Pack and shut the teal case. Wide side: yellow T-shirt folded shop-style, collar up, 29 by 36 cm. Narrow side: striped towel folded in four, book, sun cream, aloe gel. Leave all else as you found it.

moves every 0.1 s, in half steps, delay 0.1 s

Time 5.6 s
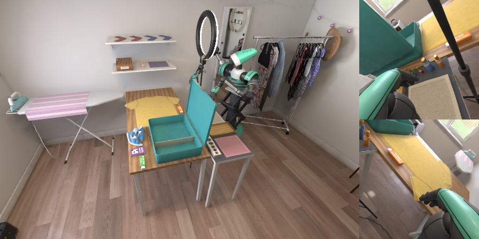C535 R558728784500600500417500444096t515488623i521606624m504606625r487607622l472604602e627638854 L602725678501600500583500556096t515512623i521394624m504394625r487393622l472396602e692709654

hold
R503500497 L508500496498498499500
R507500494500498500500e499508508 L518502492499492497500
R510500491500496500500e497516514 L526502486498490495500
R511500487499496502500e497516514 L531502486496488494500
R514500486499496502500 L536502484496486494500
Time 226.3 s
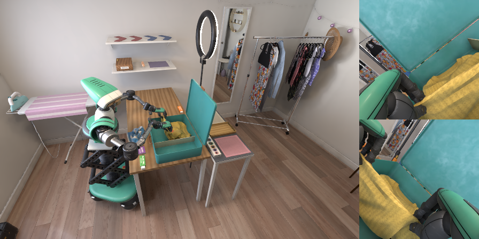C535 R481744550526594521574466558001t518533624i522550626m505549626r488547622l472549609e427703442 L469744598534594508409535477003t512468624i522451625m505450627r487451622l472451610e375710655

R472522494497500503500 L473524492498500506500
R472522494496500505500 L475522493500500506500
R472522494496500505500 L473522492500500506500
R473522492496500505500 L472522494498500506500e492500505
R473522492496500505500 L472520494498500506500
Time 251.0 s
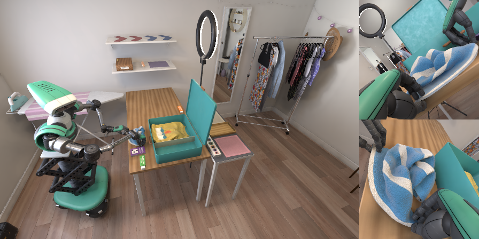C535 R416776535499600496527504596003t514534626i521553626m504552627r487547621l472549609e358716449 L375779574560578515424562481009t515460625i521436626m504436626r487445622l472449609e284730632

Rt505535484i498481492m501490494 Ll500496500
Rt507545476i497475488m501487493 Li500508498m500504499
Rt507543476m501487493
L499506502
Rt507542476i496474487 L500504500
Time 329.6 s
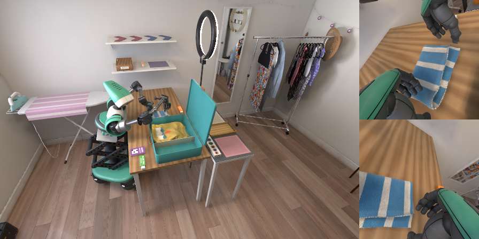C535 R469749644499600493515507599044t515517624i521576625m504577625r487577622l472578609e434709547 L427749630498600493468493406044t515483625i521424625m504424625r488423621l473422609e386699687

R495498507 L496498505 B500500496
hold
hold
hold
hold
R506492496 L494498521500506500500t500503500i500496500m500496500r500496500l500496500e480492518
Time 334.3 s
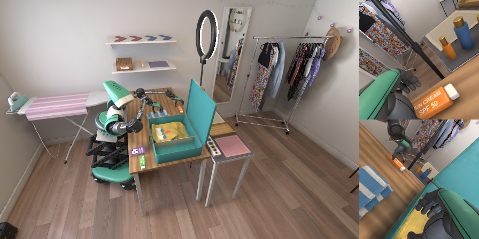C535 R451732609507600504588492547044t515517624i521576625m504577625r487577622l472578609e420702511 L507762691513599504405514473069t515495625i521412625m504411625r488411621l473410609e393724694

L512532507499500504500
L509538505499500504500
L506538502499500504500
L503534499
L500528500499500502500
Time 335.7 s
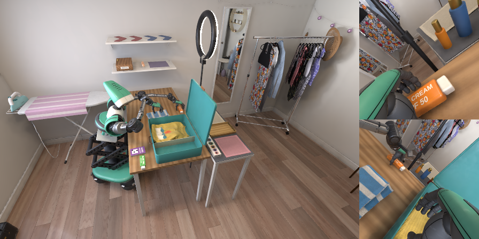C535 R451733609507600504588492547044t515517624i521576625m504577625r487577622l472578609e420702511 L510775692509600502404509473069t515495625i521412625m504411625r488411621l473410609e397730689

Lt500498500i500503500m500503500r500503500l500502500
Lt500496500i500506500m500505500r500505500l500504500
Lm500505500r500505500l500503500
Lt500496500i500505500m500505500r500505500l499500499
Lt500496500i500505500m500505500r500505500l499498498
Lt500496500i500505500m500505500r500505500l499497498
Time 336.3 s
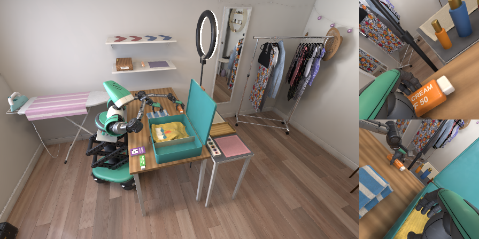C535 R451733609507600504588492547044t515517624i521576625m504577625r487577622l472578609e420702511 L510775692509600502404509473059t515491625i521418625m504417625r488417621l474417611e397730689

Lt500496500i500505500m500505500r500505500l499493498
Lt500496500i500505500m500505500r500505500
Lt500496500i500505500m500505500r500505500
Lt500496500i500505500m500505500r500505500
Lt500496500i500505500m500505500r500505500
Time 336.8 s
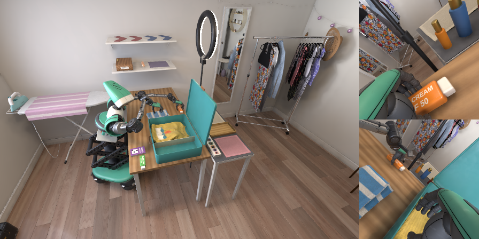C535 R451733609507600504588492547044t515517624i521576625m504577625r487577622l472578609e420702511 L510775692509600502404509473045t515485625i521426625m504425625r488425621l472409609e397730689

Lt500501500i501500500m500505500r500505500
Lt500497500i500501500m500501500r499500500
Lt500491498i500503499m500500499r500501500l501501500
Lt501484498i499506499m500501499
Lt500484498i500507499m500503499l500501500
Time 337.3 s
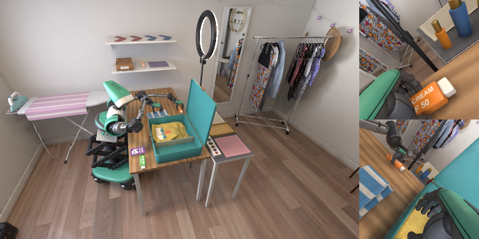C535 R451733609507600504588492547044t515517624i521576625m504577625r487577622l472578609e420702511 L510775692509600502404509473041t515484625i521428625m504428625r487428622l472410609e397730689

Lt500485498i500509499m500505499r500503499l500502501
hold
hold
Ll500499500
hold
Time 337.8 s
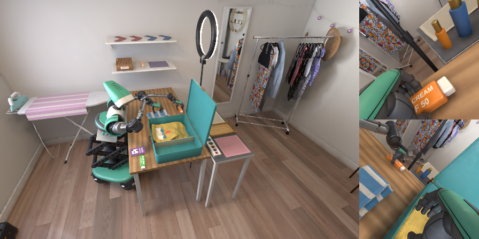C535 R451733609507600504588492547044t515517624i521576625m504577625r487577622l472578609e420702511 L510775692509600502404509473040t516483625i521428626m503428625r487428622l473412610e397730689

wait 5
L498488499
L498478499t499486497i499509498
L496466500
L492458499
L490454498
L485458499501500498500e488472515
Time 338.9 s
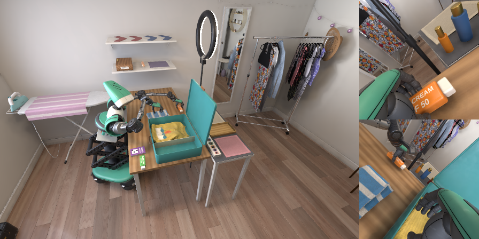C535 R451733609507600504588492547044t515517624i521576625m504577625r487577622l472578609e420702511 L509769692509600502404509473040t515483624i521429626m503429625r487429621l473412610e396728690

R498500499 L486466497e486476516
L487476500
L494486498500500500500
hold
L498498499
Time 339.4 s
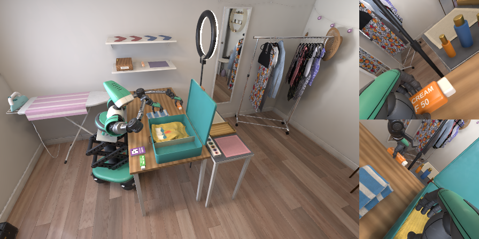C535 R451733609507600504588492547044t515517624i521576625m504577625r487577622l472578609e420702511 L506761691510599503404510473040t515483624i521429626m503429625r487429621l473412610e394723693

hold
hold
L485490501
L467484503501500498500
L450478507t498485498i500508498m501504499r501501500
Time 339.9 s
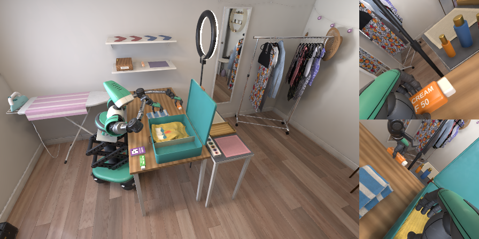C535 R451733609507600504588492547044t515517624i521576625m504577625r487577622l472578609e420702511 L505761691510599503404510473040t515483624i521429626m503429625r487429621l473412610e392723694

L440474507
L435472508
L434476510500500500500
L436478512t501484497e445486539
L435480514500500500500
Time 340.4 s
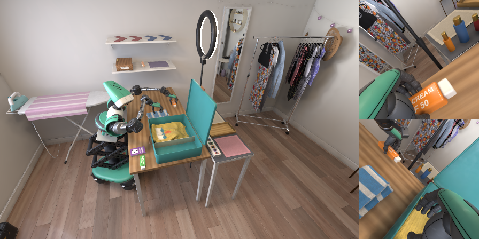C535 R451733609507600504588492547044t515517624i521576625m504577625r487577622l472578609e420702511 L489755694511599503405512472040t513484624i521429625m504429625r488428622l473412610e379720708

L434482516
L434488516
L436488517500500500500
L435488519t502485498
L435488521
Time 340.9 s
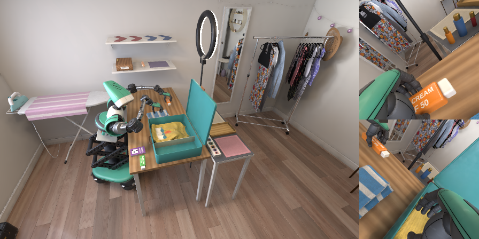C535 R451733609507600504588492547044t515517624i521576625m504577625r487577622l472578609e420702511 L472751698512599504405513472040t514483624i521429625m504428625r488428622l473412610e363720717

L434492522500500500500
L435494525
L440494524
L449496522500502500500
L460498515
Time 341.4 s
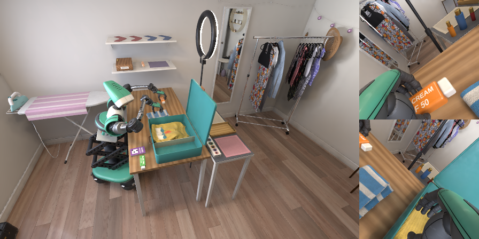C535 R451733609507600504588492547044t515517624i521576625m504577625r487577622l472578609e420702511 L455749704513599504405514472040t515483624i521429625m504429625r488428622l473412610e346724723

L478498507
hold
L500498500
hold
R498496499501500498500 L498496499
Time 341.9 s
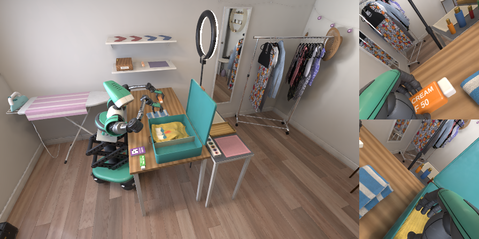C535 R451733609507600504588492547044t515517624i521576625m504577625r487577622l472578609e420702511 L449749706513599504405514473040t515483624i521429625m504429625r488428622l473412610e341726724

R496486499e509510503 L498484499e500494500
R496470499501500498500e519514507 L496466499501500498500e501488498
R496454499e515502510 L496452499e501478496
R494444498e512496513 L496444499501498498500e505476493
R496448499e508490514 L496446499e505474493
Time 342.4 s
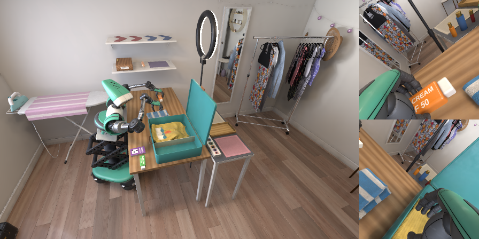C535 R451726609509600505588490547044t515517624i521576625m504577625r487577622l472578609e423703512 L449742706514599504405515473040t515483624i521429625m504429625r488428622l473412610e341723724

R502456501e501482509 L500456500e501468492
R502462501e497480507 L500460500e501466492
R500460500e495478507 L500458500e501466492
R501462498e497480507 L500460500e503472491
R503464499e497484509 L502464501e503474491
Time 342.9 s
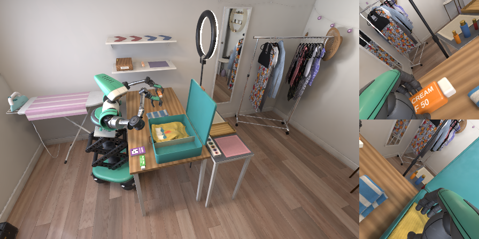C535 R450713609508600504588491547044t515517624i521576625m504577625r487577622l472578609e423698515 L448729706515599504405515472040t515483624i521429625m504429625r488428622l473412610e342714721

R502466501e496486511 L503466499e503474491
R502470501e497492514 L502470501e504480489
R502480501e496498511 L502482501499500502500e504486489
R504496501499500502500e501514513 L502496501e503502491
Re505518510 Le507512494
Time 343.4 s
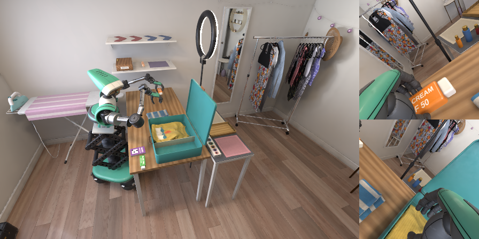C535 R451704609508600505588490547044t515517624i521576625m504577625r487577622l472578609e422695518 L449721706514599504405514472040t515483624i521429625m504429625r488428622l473412610e343708719

hold
hold
hold
R485506505501502498500t500497500i500502500m500502500r500503500l500503500
R476518512t500493500i500506500m500506500r500507500l501507500
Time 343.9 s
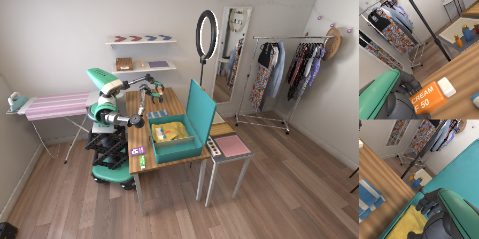C535 R451705609507600504588492547044t515517624i521576625m504577625r487577622l472578609e423698519 L449721706513599504405514472040t515483624i521429625m504429625r488428622l473412610e344710718

R468530522501502498500i500506500
R464538529501502496500 Lt502485498i500507499m500504499r499503499
R461542530501502496500l500501500
R461540530501502496500
R463540531501502496500
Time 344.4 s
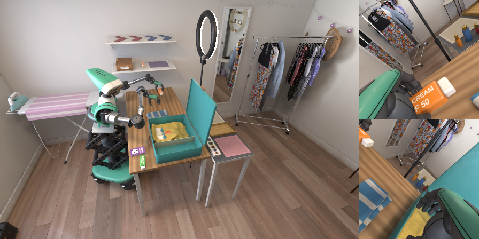C535 R443714615510599505589489545057t515511624i521583625m504582625r487583622l473585609e424701522 L449721706514599504405514472040t516483625i521428626m504429625r487429621l473412610e343710718

R464542534501502496500
R466544534501504496500
R465542536501504496500 Lt499485497i500509498r500501500
R467542537501504496500
R466542539501504496500e505510544
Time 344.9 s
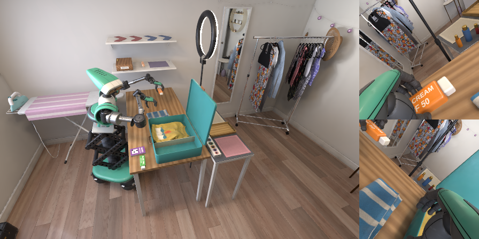C535 R433726625514599506589485542057t515511624i521583625m504583625r487583622l473586609e425705531 L449721706514599504405514472040t516483625i521428626m504429625r487429621l473412610e343710718

R468542539504504495500e503510544
R470542540504502495500
R471544538501502496500
R472546534501504496500
R475548531501504496500
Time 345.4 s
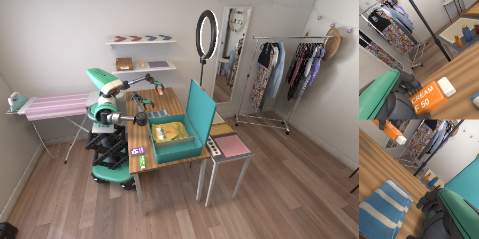C535 R425738636518598507590481539057t515511624i521583625m504583625r487583622l473586609e426709543 L449721706514599504405514472040t515483624i522429625m504428625r487428621l473412610e344710718

R478550530501502496500
R481552529501502496500
R482552525503502497500e491518529
R484546520503500497500
R489534513501500496500
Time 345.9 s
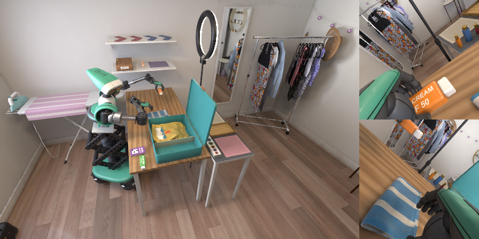C535 R419752644522597508590477536057t515511624i521583625m504583625r487583622l473586609e424716553 L449721706514599504405514472040t515483624i522429625m504428625r487428621l473412610e344710718

R493520506
hold
hold
Lt499485497i500508498r501502499
R500500500t500503500i500497500m500497500r500497500l500497500
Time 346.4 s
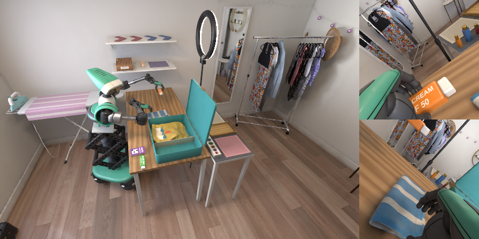C535 R418757646523597509590475536057t515511624i521583625m504583625r487583622l473586609e423718555 L449721706514599504405514472040t515483624i522429625m504428625r487428621l473412610e343710718

R503508503t500505500m500499500l500496500
R506518507t500514499i500493500m500497500r500497500
R506528507t500503500i500498500m500499500
R505536508t500498500i500501500m500499500
R504538506i500502500
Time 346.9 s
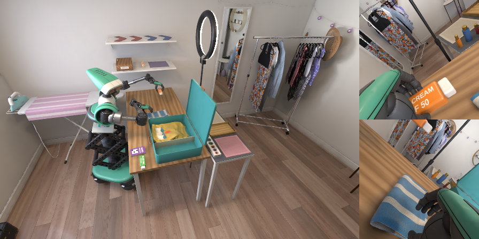C535 R419761647523597509590475536044t515520624i521577625m504580625r487580622l473582609e423720556 L449721706514599504405514472040t515483624i522429625m504429625r488428621l473412610e343710718

R503538503e497510501
R502540501e497510501
R502538501t500499500e496514500
R500532500e496514500
R500524500
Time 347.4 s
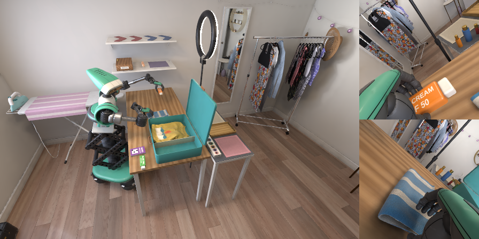C535 R420772648523597509590475536050t515515624i521579625m504580625r487580622l473582609e422723556 L449721706514599504405514472040t515483624i522429625m504429625r488428621l473412610e343710718

R500514500
hold
Rm500499500
hold
Rt501502501i500497500m500497500r500497500l500497500
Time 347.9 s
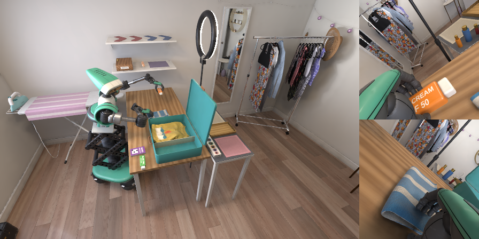C535 R420774648523597509590475536050t514515624i521579625m504580625r487580622l473582609e421725556 L449721706514599504405514472040t515483624i522429625m504429625r488428621l473412610e343710718

R503508499501500498500t501504501i500495500m500495500r500495500l500495500 Lt501485498r500501500
R504510500502500494500i500495500m500495500r500495500l500495500
R506510500503502493500t501505500i500495500m500495500r500495500l500495500
R508512501503502493500i500495500m500494500r500495500l500495500
R508512501500500494500t501504500i500495500m500494500r500495500l500495500
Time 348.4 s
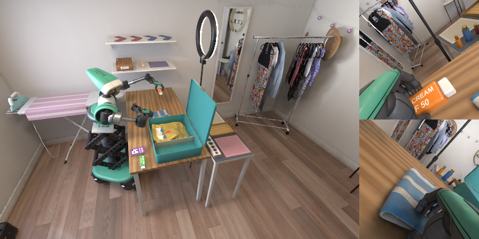C535 R420774648525596511589473536042t514517625i521574625m504575626r487574622l473576609e421725556 L449721706514599504405514472040t515483624i522429625m504428625r488428621l473412610e343710718

R508512501500500494500t501504500i500495500m500494500r500495500l500495500
R508512501501502492500t500504500i500495500m500494499r500495500l500495500
R506512500503502493500t500504500i500495500m500494499r500495500l500495500
R506512500503500493500i500495500m500494500r500495500l500495500
R508512501500500494500t500503501i500494500m500494500r500495500l500495500
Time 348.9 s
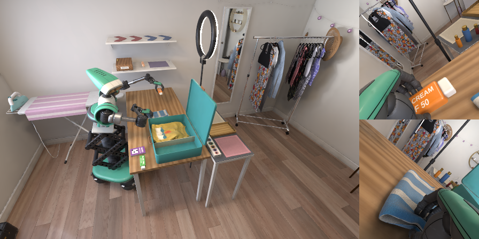C535 R421774649530595512588468535030t515523624i521567626m504568626r487566622l472568609e421725557 L449721706514599504405514472040t515483624i522429625m504428625r488428621l473412610e343710718

R508512501500500494500t500503501i500494500m500494500r500495500l500495500
R508512501502500494500t500504500i500493499m500493499r500495500l500495500
R506514500502500494500t500505500i500493499m500493499r500494500l500495500
R506514500501502492500t500505500i500493499m500493499r500494500l500495500
R506514500500502494500t500499500m500493499r500494500l500495500
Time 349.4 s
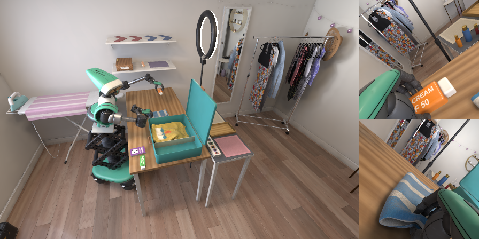C535 R423774650534593514586463535019t515527624i521560626m504561626r487559622l472559609e421725557 L449721706514599504405514472040t515483624i522429625m504428625r488428621l473412610e343710718

R506514500502500494500t500499500i500493499m500498499r500493499l500495500
Rr500493499l501495500
Ri500493499r501493499l501495500
R504516500t500509499i499494498m500496499r501497499l500499500
Rt502524492i499487494m501492497r501496498
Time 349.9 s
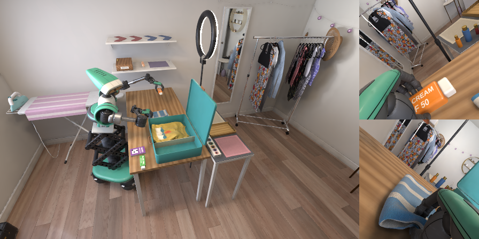C535 R423774650538591516585459534016t515527624i522557626m504558625r487552623l472552609e421725557 L449721706514599504405514472040t515483624i522429625m504428625r488428621l473412610e343710718

Rt504538484i498479490m501488495r501494497l500501500
Rt504540481i498477489m501487494r501493497
hold
Rt504539481i497477489m501487494l500498500
hold
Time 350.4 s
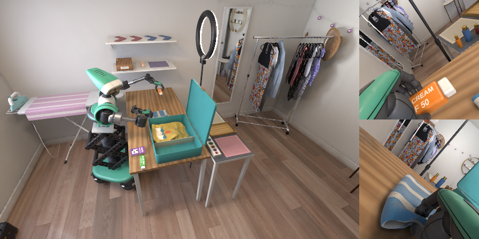C535 R424775650539591516584458534010t516531624i522555626m504556625r487551622l472552609e421726557 L449721706514599504405514472040t515483624i522429625m504428625r488428621l473412610e343710718

R501510498t504539481i497476489m500486494l500498500
R502498501i497475489
R504486501t504540481e503486503
R507470503t504541480i497475488m501486494 Lt502485498i499507499r500502500
R511456504i497474488m502486494
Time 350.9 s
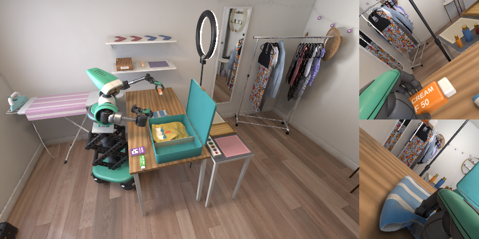C535 R424772650538591515584459534008t516532624i521554626m503555625r487549621l472549609e421724557 L449721706514599504405514472040t515483624i522429625m504428625r488428621l473412610e343710718

R515450506499500502500t504541480m503486494r501496498
R517452506499500504500i497473487m503486493
R518460509498500506500t504542479m500485493
R515470506e506480502
R509484503
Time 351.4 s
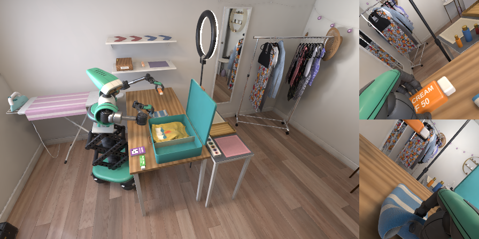C535 R429761652535592514586462535007t518531625i522553626m509553626r488547620l472549609e423719557 L449721706514599504405514472040t516483625i521428626m504428625r488428622l473412610e343710718

R502494501 Lt499486498i500509498r500502499
Rt503543478
hold
hold
R507490503499500502500
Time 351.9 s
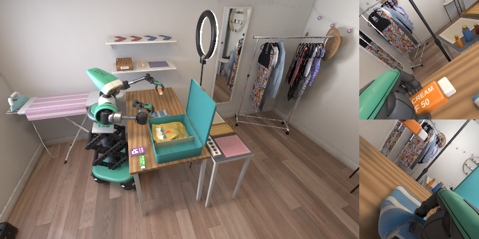C535 R429760652535592514586462535007t518531625i522553626m508553626r488547620l472549609e423717557 L449721706514599504405514472040t516483625i522429625m504429625r488429621l473412610e344710718

R517476506
R526464510
R530456511499500502500
R533452510
R533450510e504472501
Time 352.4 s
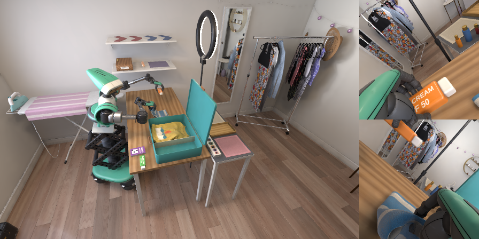C535 R435751654534593513586464535007t518531625i522553626m508553626r488547620l472549609e424714557 L449721706514599504405514472040t516483625i522429625m504429625r488429621l473412610e344710718

R531450509e503470503
R529450509e501474503
R527448508
R528448506
R528448506
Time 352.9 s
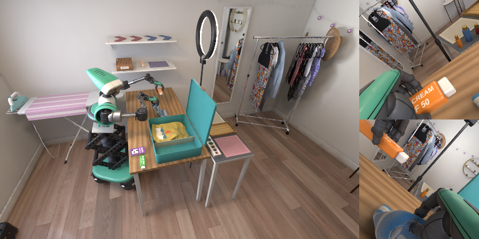C535 R444738657534593513586464535007t518531625i522553626m508553626r488547620l472549609e425707557 L449721706514599504405514472040t516483625i522429625m504429625r488429621l473412610e343710718

R528446506
R526446505
R524448505501502498500e499470504
R525444503 Lt499485497r501501500
R525444501
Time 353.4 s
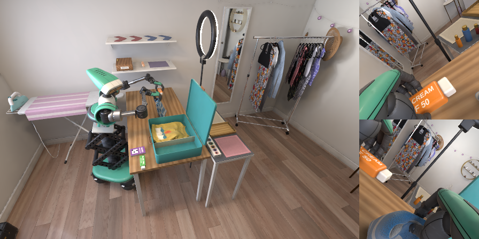C535 R452724659535593513586463534007t518531625i522553626m508553626r488547620l472549609e424701559 L449721706514599504405514472040t516483625i522429625m504429625r488429621l473412610e343710718

R523446500
R522448499501502498500
R520448497
R519446494503502499500
R519444490e498470495
